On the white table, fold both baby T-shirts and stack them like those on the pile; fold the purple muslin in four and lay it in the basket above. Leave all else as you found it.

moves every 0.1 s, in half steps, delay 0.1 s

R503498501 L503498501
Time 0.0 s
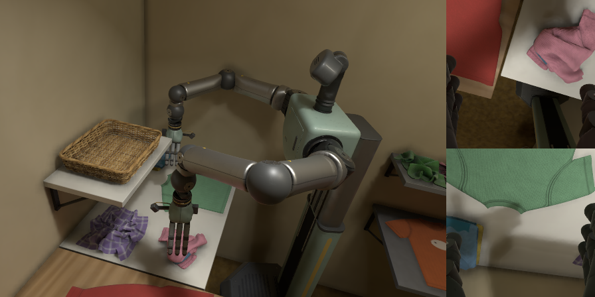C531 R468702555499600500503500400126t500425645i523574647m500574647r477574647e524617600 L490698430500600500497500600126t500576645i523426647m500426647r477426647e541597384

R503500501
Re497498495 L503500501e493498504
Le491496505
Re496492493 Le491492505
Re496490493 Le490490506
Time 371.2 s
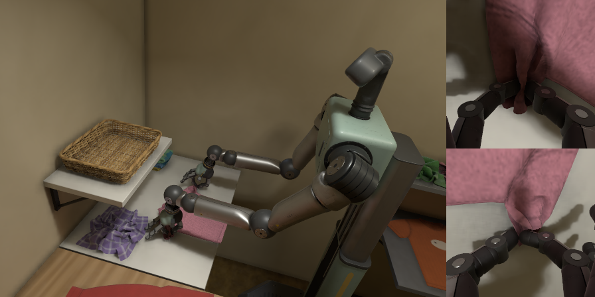C531 R499747556470595508408469523000t500489643i523578645m500506643r477578645e606692534 L476750476494599509597503525000t500512644i523407637m500494647r477408638e562683435

Lr500502501
Li500503502r500503502
Li500503502
Lr500503502
hold
L503504498
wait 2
L503506498
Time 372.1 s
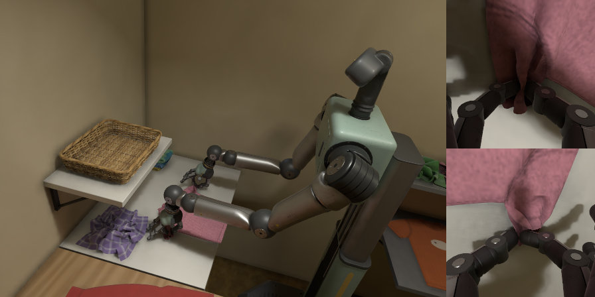C531 R499747556470595508408469523000t500489643i523578645m500506643r477578645e606692534 L476750476494599509597503525000t500512644i523414642m500494647r477415642e562683435

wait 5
R498484492500498500500 L507504496
R496468486 L510504494
R496462481500496500500 L512502493
R499464482 L514502492
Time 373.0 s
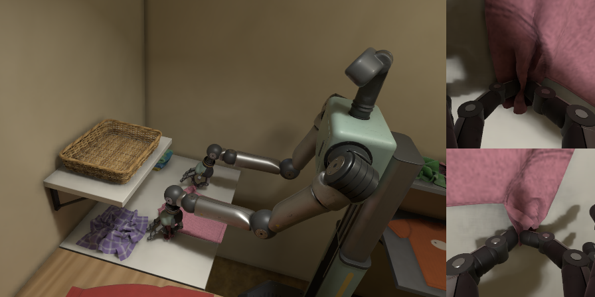C531 R499744555470595507407469522000t500489643i523578645m500506643r477578645e606692534 L477750475494599509597503525000t500512644i523414642m500494647r477415642e563683435

R497464483498496501500 L515502494
R496464481498496501500 L513500495
R496472477500496500500
R494478473
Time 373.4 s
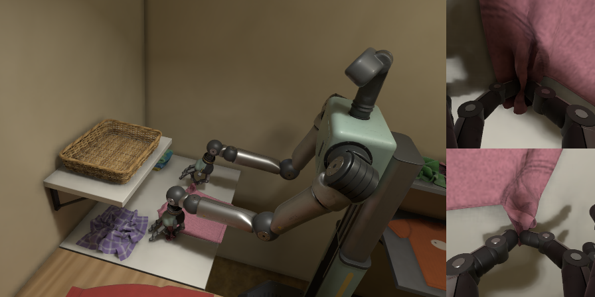C531 R498736551469595506407469520000t500489643i523578645m500506643r477578645e605692532 L479750475494599509597503525000t500512644i523414642m500494647r477415642e565685434

R494482469500496500500
R494482469
R494482469500496500500
R493482472
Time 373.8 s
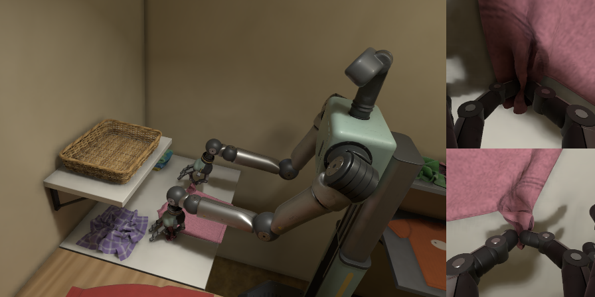C531 R496732545469595505407469517000t500489643i523578645m500506643r477578645e604691532 L479750474495599509597503525000t500512644i523414642m500494647r477415642e565685434

R492482470500496500500
R495484471
R495492468500496500500
R494500469500496500500
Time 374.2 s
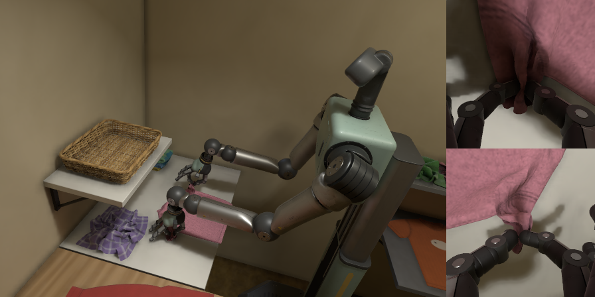C531 R495729539469595505406469515000t500489643i523578645m500506643r477578645e602691531 L479750474495599509597503525000t500512644i523414642m500494647r477415642e566685434

R494506469500496500500
R494506469
R494506469500496500500
R494506469
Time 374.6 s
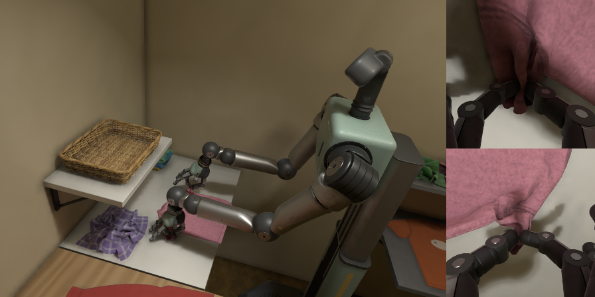C531 R493730532469595504406469513000t500489643i523578645m500506643r477578645e601690530 L479750474495599509597503525000t500512644i523414642m500494647r477415642e566685434

R494504469498496501500
R495506471
R497516474499498498500
R496526477500498496500
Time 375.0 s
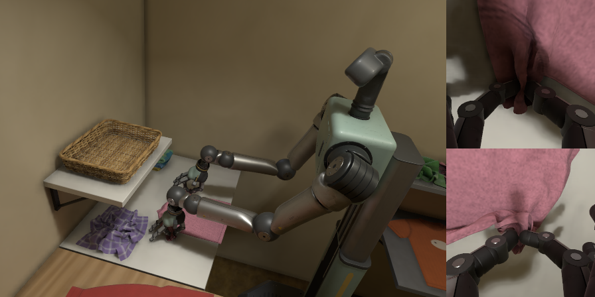C531 R491731525469595503406469510000t500489643i523578645m500506643r477578645e599690529 L479750474495599509597503525000t500512644i523414642m500494647r477415642e566685434

R494532478500500496500
R495530480500500496500
R497530479500500496500
R496526481500500496500
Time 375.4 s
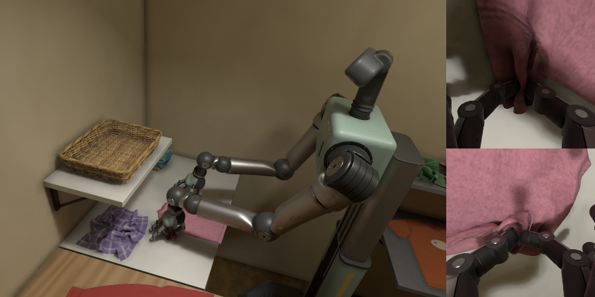C531 R490738521472596502404472510000t500489643i523578645m500506643r477578645e596688527 L479750474495599509597503525000t500512644i523414642m500494647r477415642e566685434

R499518487
hold
hold
hold
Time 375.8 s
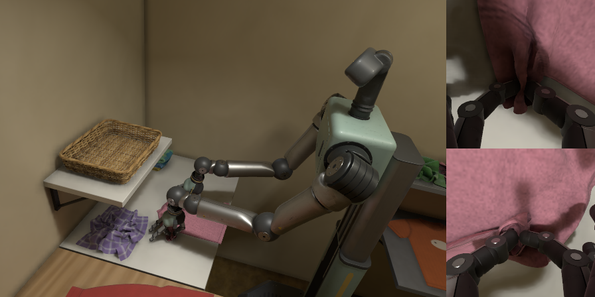C531 R489742518474597502404474510000t500489643i523578645m500506643r477578645e595687526 L479750474495599509597503525000t500512644i523414642m500494647r477415642e566685434

hold
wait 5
R499504498500500496500
R497510495499500491500
R495512491498500489500
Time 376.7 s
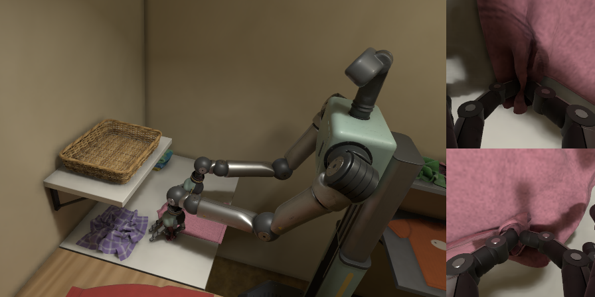C531 R489742518476597502404475510000t500489643i523578645m500506643r477578645e594687525 L479750474495599509597503525000t500512644i523414642m500494647r477415642e566685434

R495512491498500489500
R496512493501500490500
R498512492501500490500
R500506496499500494500
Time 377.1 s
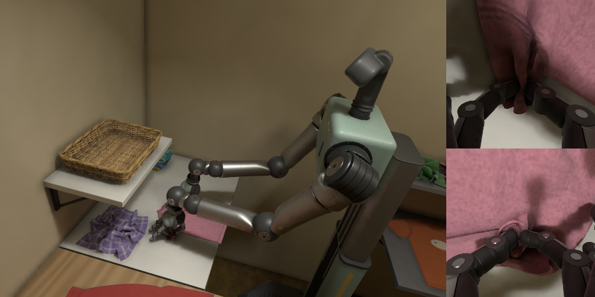C531 R487746516483599502402483510000t500489643i523578645m500506643r477578645e588684524 L479750474495599509597503525000t500512644i523414642m500494647r477415642e566685434

hold
hold
hold
Rt500522488i500501500m500471482r500501500
Rt500511494i500510495m500485492r500510495
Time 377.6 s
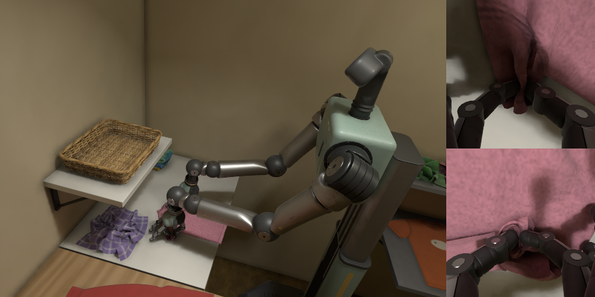C531 R487746515486599501401486510000t500489643i523578645m500506643r477578645e586682523 L479750474495599509597503525000t500512644i523414642m500494647r477415642e566685434

Rt500495500i500516490m500506501r500517491
Rt500487502i500518488m500517504r500518489
Rt500486502i500513491m500519504r500513491
Ri500508494m500514503
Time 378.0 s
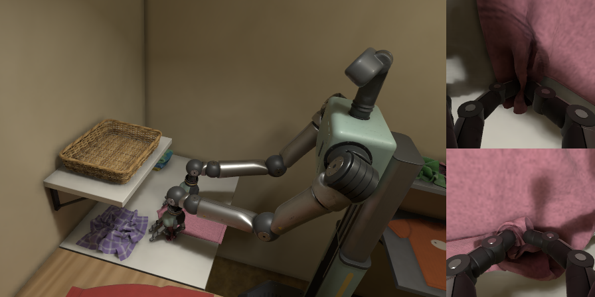C531 R487746515486599501401486510014t500483644i523594635m500515645r477596635e586682523 L479750474495599509597503525000t500512644i523414642m500494647r477415642e566685434

Ri500505496m500505501r500504497
Ri500504497r500504496
Rt500497501r500504496
Ri500502499
